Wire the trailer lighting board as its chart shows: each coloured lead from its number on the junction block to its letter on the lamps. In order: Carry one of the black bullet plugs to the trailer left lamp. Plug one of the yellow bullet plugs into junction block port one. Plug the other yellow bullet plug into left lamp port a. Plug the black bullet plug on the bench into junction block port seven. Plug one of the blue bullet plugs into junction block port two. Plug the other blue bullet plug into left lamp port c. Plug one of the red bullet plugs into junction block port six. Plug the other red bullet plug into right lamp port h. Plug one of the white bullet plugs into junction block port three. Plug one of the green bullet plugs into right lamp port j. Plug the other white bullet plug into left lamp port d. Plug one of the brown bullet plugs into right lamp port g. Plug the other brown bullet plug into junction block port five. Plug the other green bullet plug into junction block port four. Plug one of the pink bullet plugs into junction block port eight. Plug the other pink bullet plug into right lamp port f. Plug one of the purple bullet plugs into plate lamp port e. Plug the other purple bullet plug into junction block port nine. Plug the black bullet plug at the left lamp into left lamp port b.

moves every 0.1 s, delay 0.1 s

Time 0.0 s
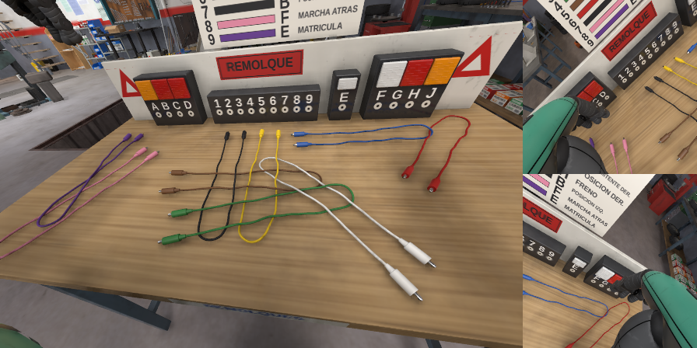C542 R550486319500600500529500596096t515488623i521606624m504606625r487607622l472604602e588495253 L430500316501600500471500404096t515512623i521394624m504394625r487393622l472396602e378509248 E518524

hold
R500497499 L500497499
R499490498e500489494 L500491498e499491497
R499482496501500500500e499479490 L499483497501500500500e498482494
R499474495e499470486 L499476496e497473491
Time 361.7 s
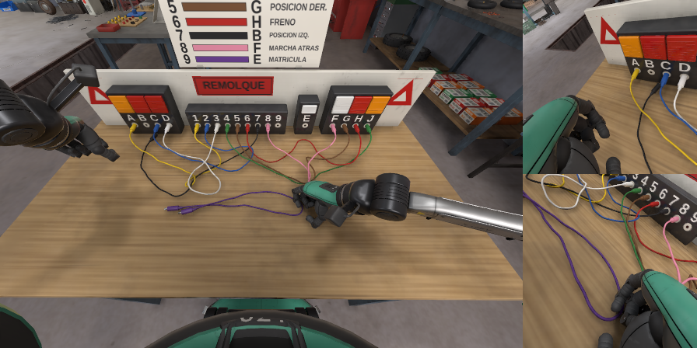C552 R528615305478597487451500587014t517526606i517567607m506543574r490540566l479539559e624549251 L414577328517597520577500436013t517473606i518433608m506456574r490459566l478461559e373534233 E500546

R493484500500501500500t500497501i499504502m500500502r500500502l500500501
R482486500500503500500t499491503m500500502r500500502l500500502
R465488501500506500500
R449490502500509500500m500500501r500500501e469532543
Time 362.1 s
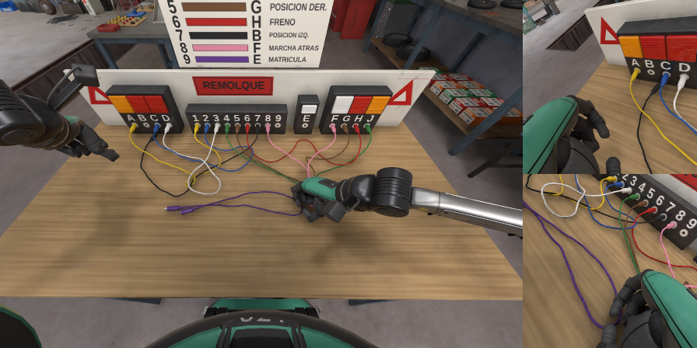C552 R523609306477597487453500588009t517530605i518565607m507543574r490540565l478539559e622552256 L414577328517597520577500436013t517473606i518433608m506456574r490459566l478461559e373534234 E500546

R438491503501511500500e455539552
R433492503501512500500
R433493502500512500500
R433493502500511500500
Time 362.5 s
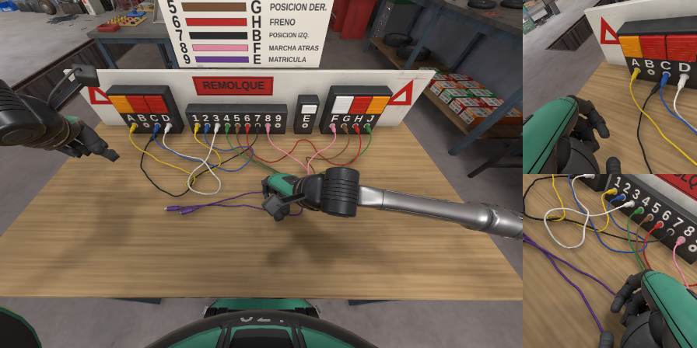C552 R499606306475597491467500594013t517527606i517567607m507543574r490540566l478539559e600567276 L414577327516597520577500436013t517473606i518433608m506456574r490459566l478461559e373533233 E500546

R433494502501510500500
R432495501501510500500e423511531
R432496501500510500500e425490533
R433497502500510500500e427470534
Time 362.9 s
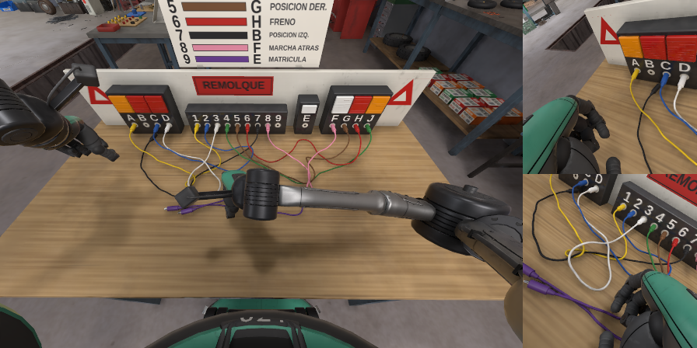C552 R475604307475597494479500598013t517527606i517567607m507543574r490540566l478539559e578573286 L414577327516597520577500436013t517473606i518433608m506456574r490459566l478461559e373533233 E500546

R440497502501508500500e435462527
R451498501501505500500e447465517
R465499501e463475508
R478501501e477488502
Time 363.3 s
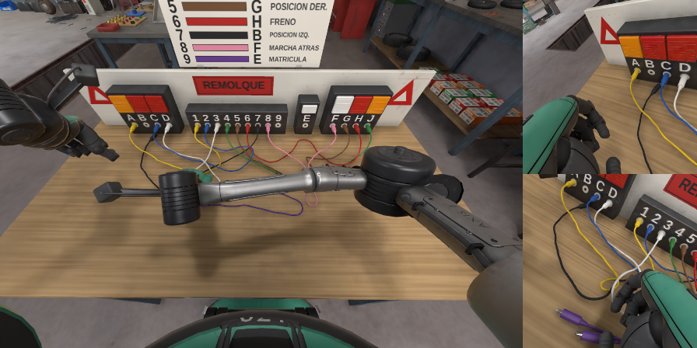C552 R452603308475597497490500599013t517527606i517567607m507543574r490540566l478539559e552561297 L414577327517597520577500436013t517473606i518433608m506456574r490459566l478461559e373533233 E500546

R488502501e488497500
hold
hold
hold
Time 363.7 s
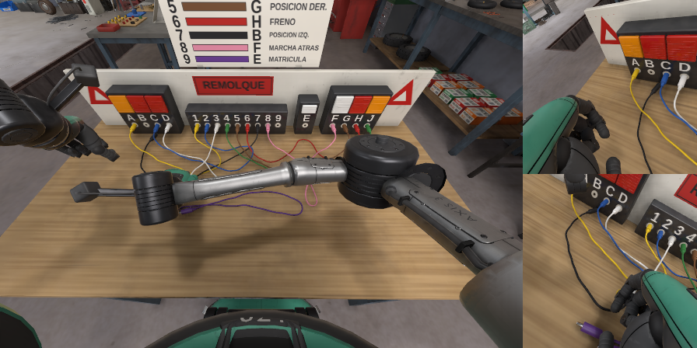C552 R445604308475597498490500600013t517527606i517567607m507543574r490540566l478539559e545557297 L414577327517597520577500436013t517473606i518433608m506456574r490459566l478461559e373534233 E500546

hold
R499511497
R497523496500499500500
R497526496
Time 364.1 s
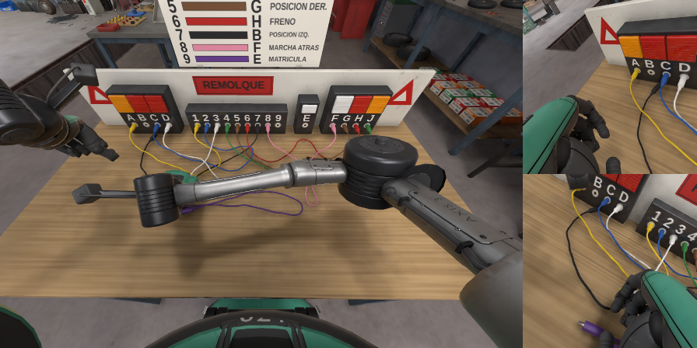C552 R445606308474597497490500599013t517527606i517567607m507543574r490540566l478539559e545558297 L414577327517597520577500436013t517473606i518433608m506456574r490459566l478461559e373534233 E500546

R497519499500499500500
R499512500e500510495
R500508500e501511495
Re502508496
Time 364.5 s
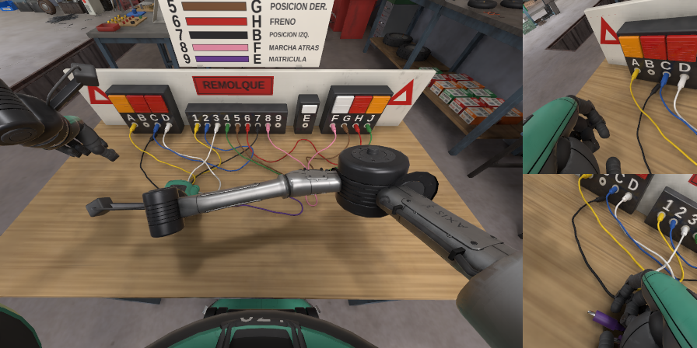C552 R444614307475597497489500599013t517527606i517567607m507543574r490540566l478539559e544562295 L414577327517597520577500436013t517473606i518433608m506456574r490459566l478461559e373534233 E500546

R500502500
hold
hold
hold
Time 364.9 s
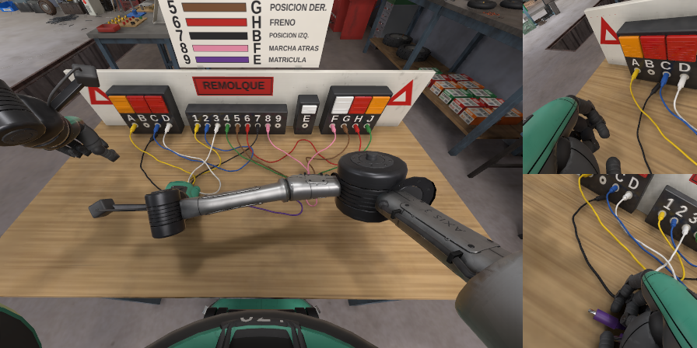C552 R444615308474597497489500599013t517527606i517567607m507543574r490540566l478539559e544564295 L414577328517597520577500436013t517473606i518433608m506456574r490459566l478461559e373534233 E500546

Rt500502500i500497500
Rt500505500i500495500
hold
Ri500495500
Ri500495500
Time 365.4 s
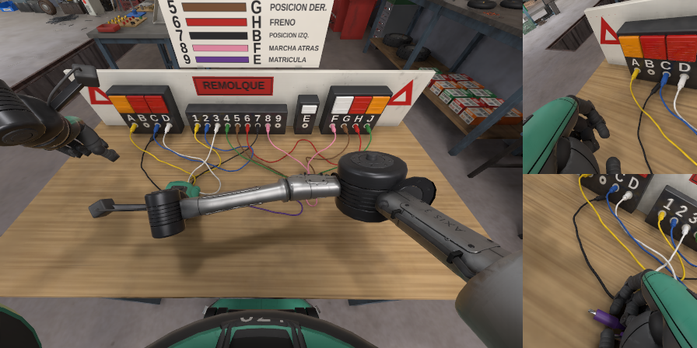C552 R444615308474597497489500599008t517530606i518564608m507543574r490540566l478539559e544564294 L414577328517597520577500436013t517473606i518433608m506456574r490459566l478461559e373534233 E500546

R500501499
Rt501502501i501495500
Rt501503501i501495500
Rt500503500i501495500
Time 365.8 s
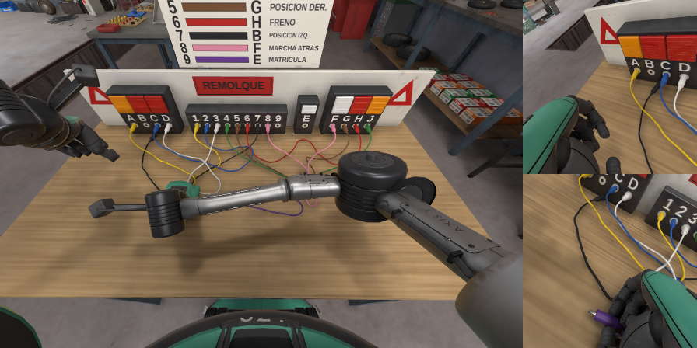C552 R444614308474597497489500599004t518533606i518560608m507543574r490540566l478539559e544564294 L414577328517597520577500436013t517473606i518433608m506456574r490459566l478461559e373534233 E500546

R500499499t500501500i500499499
R501497499t500507496i501491495m500500498r500500499l501500499
R501493499t502515491i503484490m500500497r500500497l501500497
R502488500t502518489i504482488m500500497
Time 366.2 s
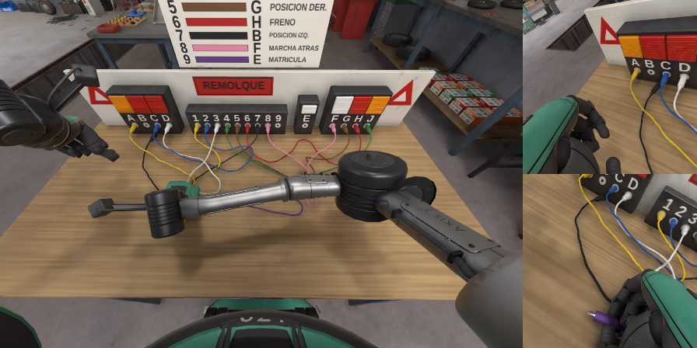C552 R444614307475597497489500599001t518534607i518558608m507543574r490540566l479539559e545563295 L414577328517597520577500436013t517473606i518433608m506456574r490459566l478461559e373534233 E500546

R503483500t502514493i503486492m500500497r500500497
R503479501t501509496i502491495m500500497r500500497l500500498
R503478500m500500497l500500498
R503478501m500500497r500500497l500501498
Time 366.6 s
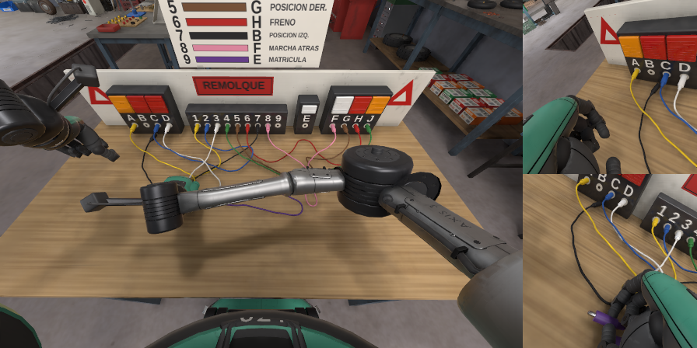C552 R445607307474597497489500599000t518535606i519557608m507543569r490540562l479540555e546560296 L414577328517597520577500436013t517473606i518433608m506456574r490459566l478461559e373534233 E500546

R502486500t501509495m500500497r500500497l500501498
hold
Rm500500497r500501497l500501498
hold
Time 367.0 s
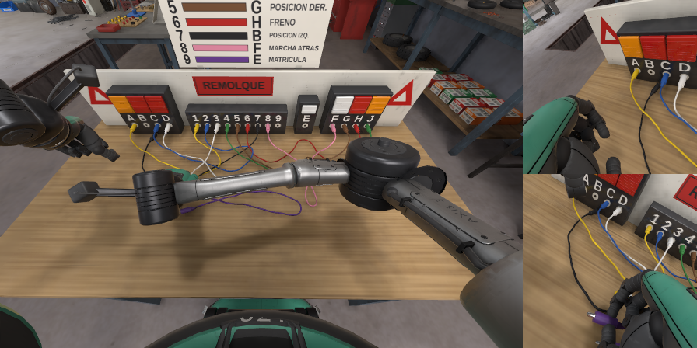C552 R446602308474597497489500599000t517535606i520557608m507543566r490540559l479541553e546559297 L414577328517597520577500436013t517473606i518433608m506456574r490459566l478461559e373534233 E500546

hold
Rm500501498r499501499l500501499
R501499500
R509494500
R521487500500501500500t502509495m500501500r500502499
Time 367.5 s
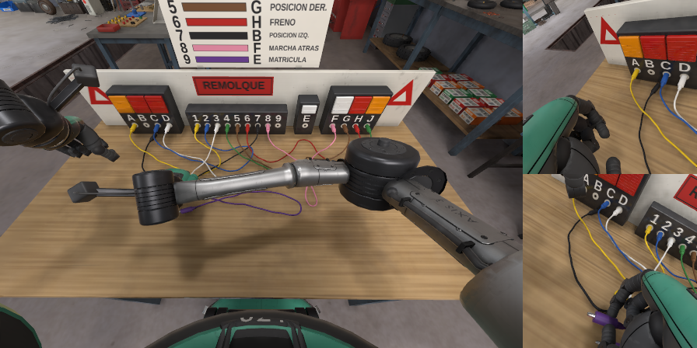C552 R446602308474597497489500599000t517535606i520557608m507544563r490542556l478542551e546559297 L414577328517597520577500436013t517473606i518433608m506456574r490459566l478461559e373534233 E500546

R536480502500505501500
R548476504500509501500t502510494i501490494m500501500e538484507
R555476507500515501500t502512493i502488493e541475507
R557478509500519500500t502515492i502486491e539470505
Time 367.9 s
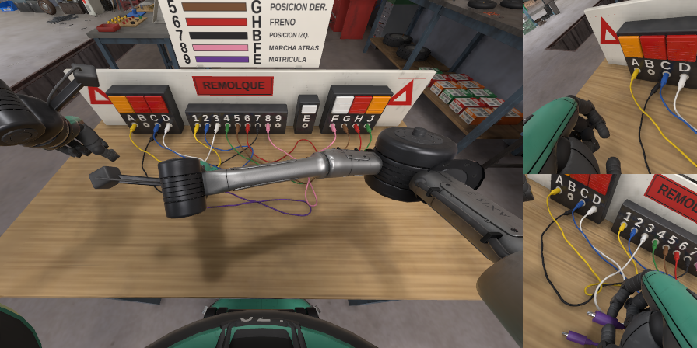C552 R461594309473596500497500600001t518535606i519557608m507545563r490543556l478542551e557555299 L414577327517597520577500436013t517473606i518433608m506456574r490459566l478461559e373533233 E500546

R558482511500524500500t502516491i504484490e535466503
R558485514500528501500t502518489i504483488e532462501
R558489517500532501500t502520488i504481487e527461499
R556491520500535501500e523460498
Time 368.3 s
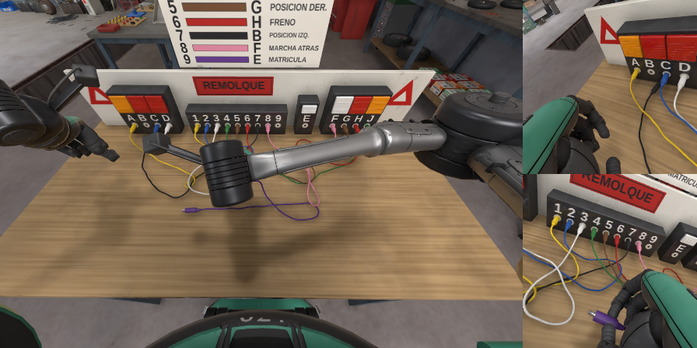C552 R486587315473596511536500593000t518535605i519556607m507545563r490543556l478542551e575539300 L414577328517597520577500436013t517473606i518433608m506456574r490459566l478461559e373534233 E500546

R554495522500536501500e517461496
R551498524500536501500e513464495
R549501526501536500500e508466495
R548504528501537500500e504468495
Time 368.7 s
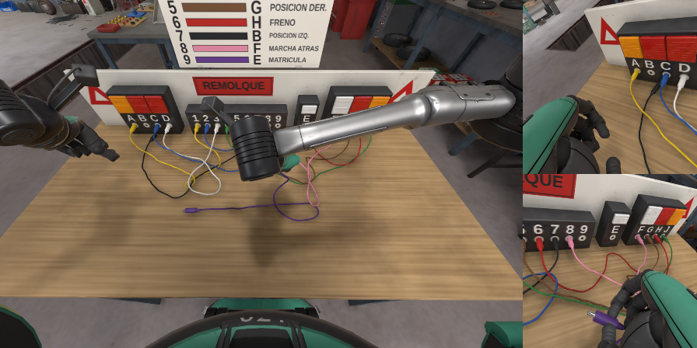C552 R505586324478595522571501570000t518535606i519556607m507545563r490543556l478542551e580528299 L414577328517597520577500436013t517473606i518433608m506456574r490459566l478461559e373534233 E500546

R546506532501537500500e500473496
R544508535501536500500e499486498
R542513538501533500500
R539515542502530500500
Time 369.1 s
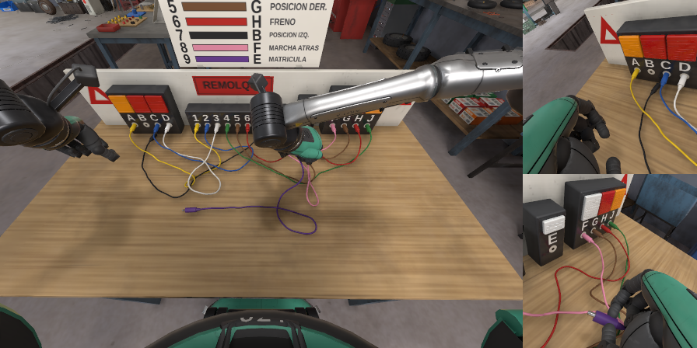C552 R523589337491595531596500528000t518535606i519556607m507545563r490543556l478542551e581518297 L414577327517597520577500436013t517473606i518433608m506456574r490459566l478461559e373533233 E500546

R534519546501523500500t503519489i504482488
R529521547501516500500t503519488
R520520542501508500500t503520488i504481487
R512517534501503499500
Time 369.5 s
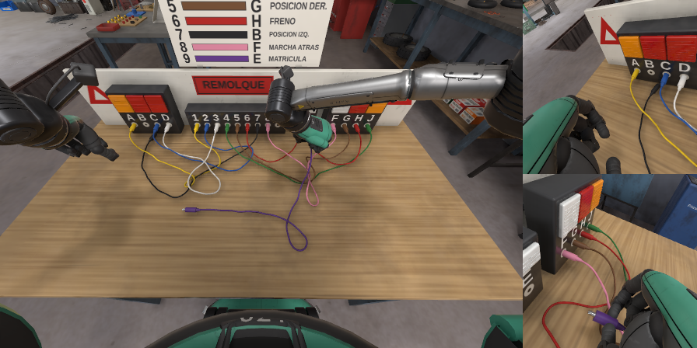C552 R538597357500594534600501497000t518535606i519556607m507545563r490543556l478542551e579525299 L414577327517597520577500436013t517473606i518433608m506456574r490459566l478461559e373534233 E500546

R504512524
R502508515
R500504508
Rt502517490i503484489l500500499
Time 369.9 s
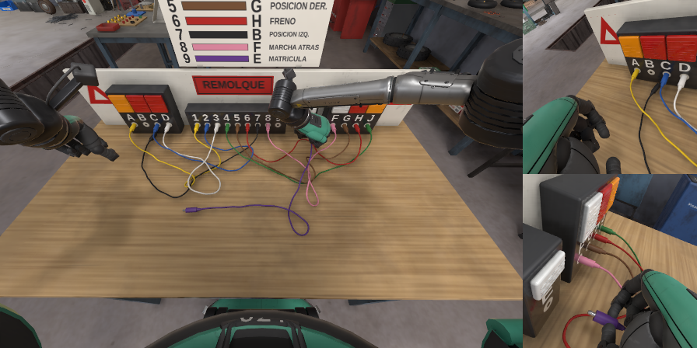C552 R539601364501594534600500497000t518536606i519556608m507545563r490543556l478542551e575528300 L414577327517597520577500436013t517473606i518433608m506456574r490459566l478461559e373534233 E500546

Rt502512493i503488492m500500499r500501499
Rt501508496i501491495
Ri502491495
hold
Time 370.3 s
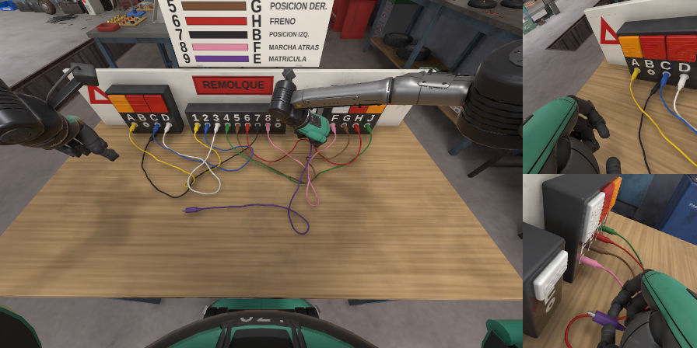C552 R539601365501594534600500498001t518535606i519556608m507545562r490544555l478542550e575528300 L414577327517597520577500436013t517473606i518433608m506456574r490459566l478461559e373534233 E500546

hold
R500502503497501501500
R500506508494501501500
R499509512492501500500
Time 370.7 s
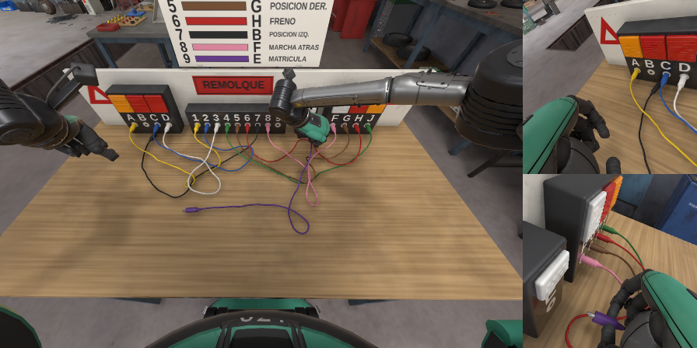C552 R539602366501595531600500497001t518535606i519556608m507545562r490544555l478542550e573529301 L414577327517597520577500436013t517473606i518433608m506456574r490459566l478461559e373534233 E500546

R499509512491501500500m500500501r500499501l501500501
R500507510493501501500t501510495i501490494
R500504508496501501500t502513493i502488492
Rt501509496i501491495
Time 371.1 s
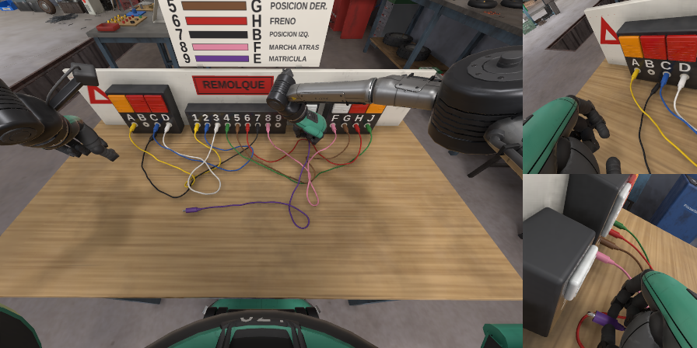C552 R539606370501598521600500495001t518535606i519556608m507545563r490543556l478542551e568532302 L414577327517597520577500436013t517473606i518433608m506456574r490459566l478461559e373534233 E500546

R500500501i502491495
R501499500500500500500
hold
R500500500
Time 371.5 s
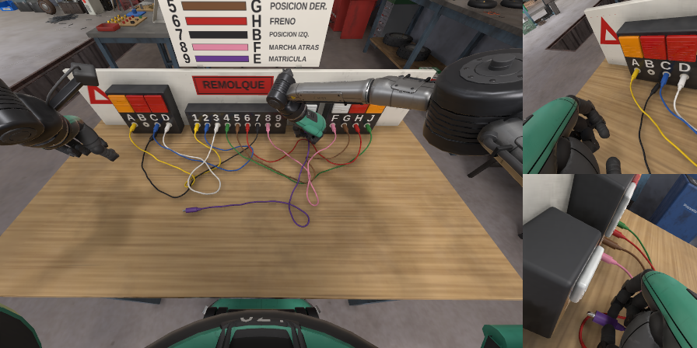C552 R539606370501598521600500495001t518535606i519556608m507545563r490543556l478542551e567532302 L414577327517597520577500436013t517473606i518433608m506456574r490459566l478461559e373534233 E500546

hold
R500500504
R500499509
R500499511
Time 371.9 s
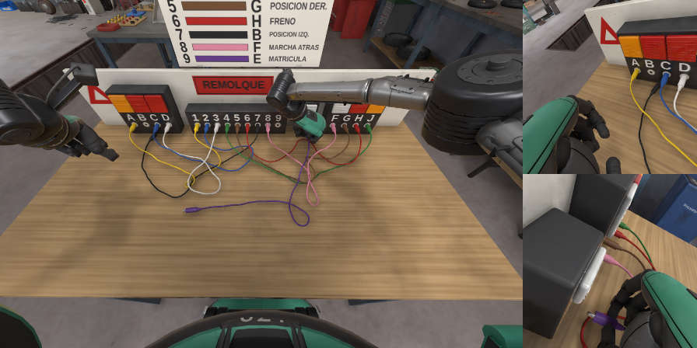C552 R539606372501598521600500495001t518535606i519556608m507545563r490543556l478542551e566533302 L414577327517597520577500436013t517473606i518433608m506456574r490459566l478461559e373534233 E500546

R500499510500501500500
R500500507
R500500505500500500500
R500500505
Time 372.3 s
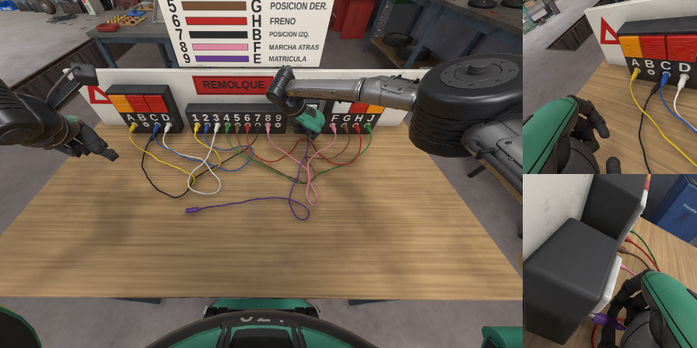C552 R539606375501598520600500494001t518535606i519556608m507545563r490543556l478542551e563533302 L414577327517597520577500436013t517473606i518433608m506456574r490459566l478461559e373534233 E500546

R500500506
R500500507
R500500507
Rt502510495i502490494
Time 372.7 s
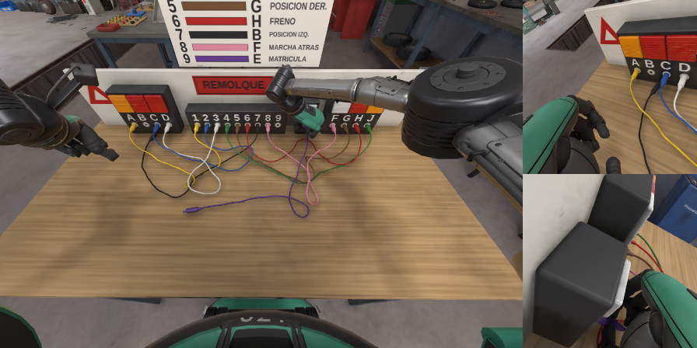C552 R539606377501598520600500494001t517535606i519556608m507545563r490543556l478542551e561534303 L414577327517597520577500436013t517473606i518433608m506456574r490459566l478461559e373534233 E500546

Rt502513493i502488492
Rt503515492i502486490
R499499503t503516491i501484489
Rt504518490i503483488
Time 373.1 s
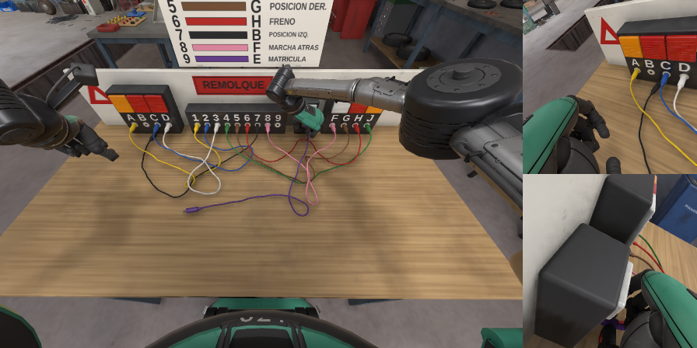C552 R539606378501598520600500495001t517535605i519556607m507545563r490543556l478542551e560535303 L414577327517597520577500436013t517473606i518433608m506456574r490459566l478461559e372534234 E500546

Rt504520488i504481487
R500499505
R501500507
R502500508
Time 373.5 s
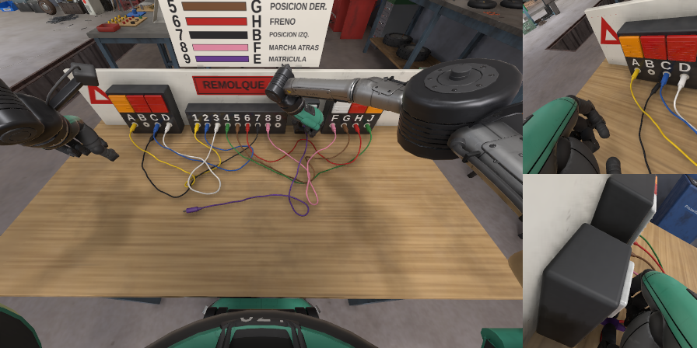C552 R539606378501598520600500495000t517536605i519556607m507545563r490543556l478542551e559535303 L414577328517597520577500436013t517473606i518433608m506456574r490459566l478461559e373534234 E500546

R502500508
R502500507
R501500507
R500500507
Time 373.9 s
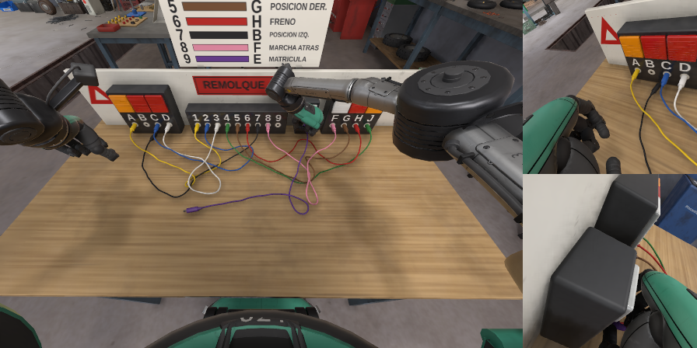C552 R539606380501598520600500495000t516536605i519556607m507545563r490543556l478542551e558536303 L414577328517596520577500436013t517473606i518433608m506456574r490459566l478461559e373534234 E500546

R498500507
R498500508
R499500508
R500500508
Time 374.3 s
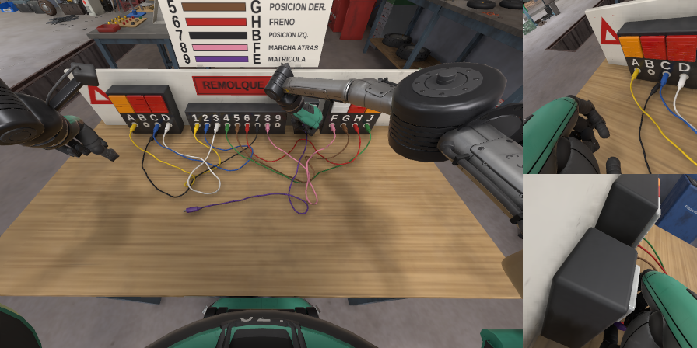C552 R538606380501598521600500494000t516536605i519557608m507545563r490543556l478542551e556536304 L414577328517596520577500436013t517473606i518433608m506456574r490459566l478461559e372534234 E500546

R501500508
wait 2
R500500503
R500500500t504515492i503485491
R500500500t501505497i501494497
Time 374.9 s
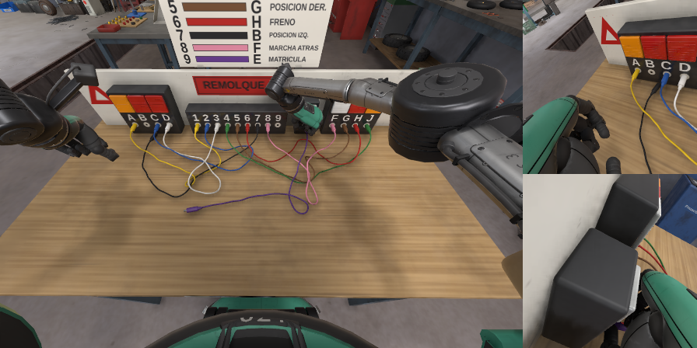C552 R539606380501598521600500494000t516536605i519556608m507545563r490543556l478542551e558535303 L414577328517596520577500436013t517473606i518433608m506456574r490459566l478461559e373534234 E500546

R500500500499500500500t499500500i499500500
Rt499499500i500501500
Rt500498500i500501499
Rt500497500i500501500
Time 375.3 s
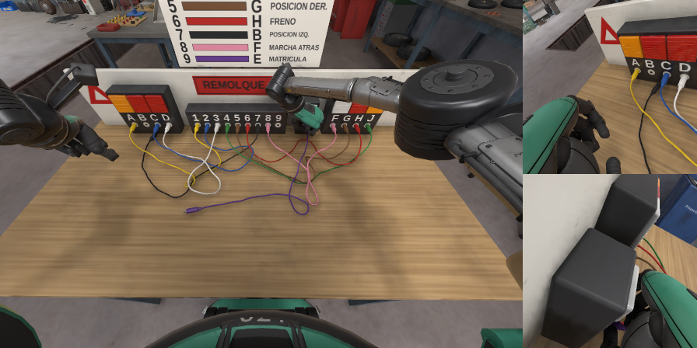C552 R539605379501598521600500494002t515535606i518558608m507545563r490543556l478542551e558535303 L414577327517597520577500436013t517473606i518433608m506456574r490459566l478461559e373534233 E500546

Rt500496501i500503500
Rt500496501i500503500
Rt500498500
Rt501501500i499502500m500499505r500500503l500500503
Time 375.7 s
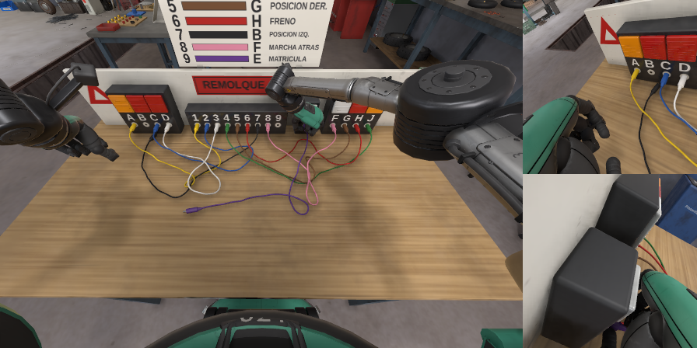C552 R539606379501598520600500494007t515531606i518561608m507545563r490543556l478542551e558535303 L414577327517597520577500436013t517473606i518433608m506456574r490459566l478461559e373534233 E500546

Rt502501500m500499506r500499504l501498505
R500498499i500501500m500500506r500498507l501498506
R500496498m500500506l500499503
R500490496m500499505r500500503l500500502
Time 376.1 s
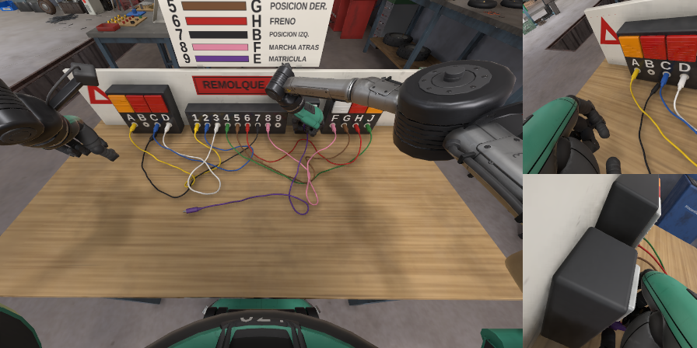C552 R539606379501598520600500495007t517531606i518563608m507544568r490542560l479540556e558535303 L414577327517597520577500436013t517473606i518433608m506456574r490459566l478461559e373534233 E500546

R499484493m499499504r500500502l500500502
R496481486500496500500r500500502
R490482478500491500500t500497500i499503500r500499502
R477483467501481500500t500496500m500500501l500499501
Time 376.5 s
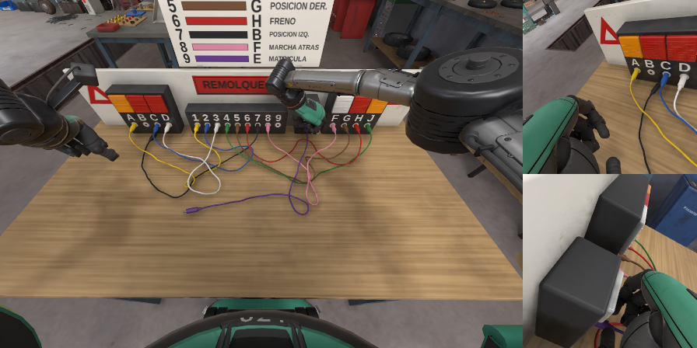C552 R538600376501598520600500496007t517531606i518563608m506543574r490541564l479540558e562531302 L414577327517597520577500436013t517473606i518433608m506456574r490459566l478461559e373534233 E500546

R465485458501471500500i499503500r500499501
R456489453501464500500
R453493454500462500500
R450496456500461500500
